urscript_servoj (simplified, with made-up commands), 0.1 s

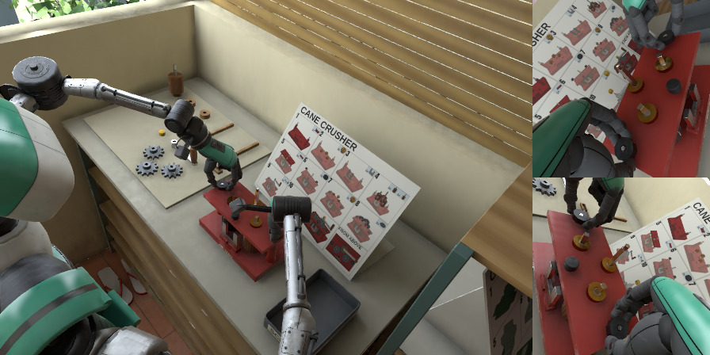R joints 119 70 -102 111 94 -55 4, 532 -219 136, -1 -1 -100, 79 61 -1, 21, tips 17 28 124, 24 63 126, 6 64 126, -10 40 59, -21 40 54. L joints 118 32 -103 97 92 -50 20, 555 -13 134, -2 0 -100, -67 74 2, 21, tips 14 -29 124, 24 -65 126, 7 -64 125, -10 -40 59, -21 -40 53. Torso joints 180. Base. Camera 47 -529 846, 59 43 -68, 66 -75 9
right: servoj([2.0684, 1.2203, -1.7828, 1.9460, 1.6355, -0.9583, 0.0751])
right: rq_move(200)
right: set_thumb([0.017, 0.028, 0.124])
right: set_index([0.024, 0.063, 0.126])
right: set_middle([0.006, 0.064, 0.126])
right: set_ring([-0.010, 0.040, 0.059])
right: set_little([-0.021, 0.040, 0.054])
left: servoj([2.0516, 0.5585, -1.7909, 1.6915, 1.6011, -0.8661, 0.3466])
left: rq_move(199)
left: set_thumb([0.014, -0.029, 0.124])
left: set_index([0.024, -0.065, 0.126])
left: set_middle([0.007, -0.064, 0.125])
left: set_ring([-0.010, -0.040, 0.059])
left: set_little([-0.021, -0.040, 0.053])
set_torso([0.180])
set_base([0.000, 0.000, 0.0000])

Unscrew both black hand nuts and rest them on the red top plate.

right: servoj([1.9836, 1.1529, -1.7058, 1.7537, 1.9946, -1.0593, -0.5737])
right: rq_move(239)
right: set_thumb([0.016, 0.041, 0.120])
right: set_index([0.023, 0.056, 0.124])
right: set_middle([0.006, 0.057, 0.123])
right: set_ring([-0.010, 0.041, 0.057])
right: set_little([-0.021, 0.041, 0.053])
left: servoj([2.1632, 0.4842, -1.8931, 1.7721, 1.3494, -0.9846, 1.0223])
left: rq_move(238)
left: set_thumb([0.017, -0.040, 0.121])
left: set_index([0.023, -0.057, 0.123])
left: set_middle([0.006, -0.059, 0.123])
left: set_ring([-0.010, -0.041, 0.058])
left: set_little([-0.021, -0.041, 0.052])
set_base([0.000, 0.000, -0.0002])
